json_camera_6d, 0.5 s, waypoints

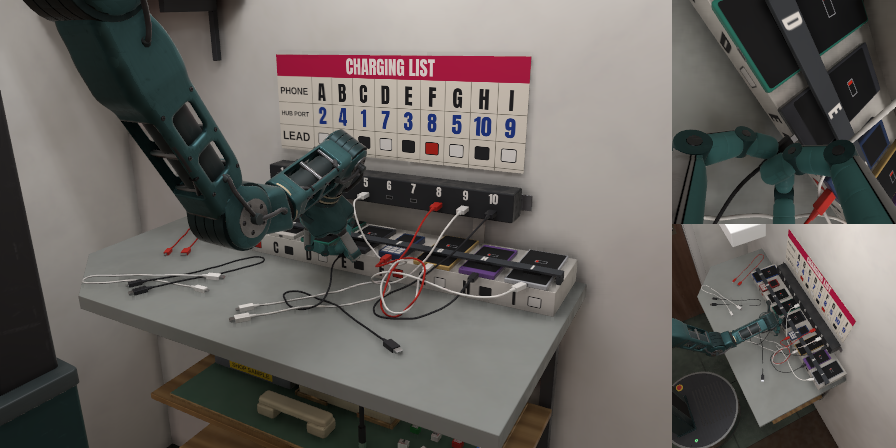R 19 53 1190, 32 65 69, 94 -25 -21, 11, tips 0 -15 137, -10 -6 123, -13 8 137. Base. Camera 491, -3 -94 -33
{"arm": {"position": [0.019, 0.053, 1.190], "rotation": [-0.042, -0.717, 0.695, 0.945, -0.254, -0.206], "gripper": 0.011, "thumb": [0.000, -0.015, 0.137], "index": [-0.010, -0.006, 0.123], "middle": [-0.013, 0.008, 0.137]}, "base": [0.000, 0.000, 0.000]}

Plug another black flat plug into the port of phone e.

{"arm": {"position": [0.026, 0.045, 1.198], "rotation": [-0.136, -0.855, 0.500, 0.887, -0.330, -0.323], "gripper": 0.000, "thumb": [0.000, 0.002, 0.124], "index": [-0.010, -0.006, 0.124], "middle": [0.008, -0.005, 0.119]}, "base": [0.000, 0.000, 0.000]}
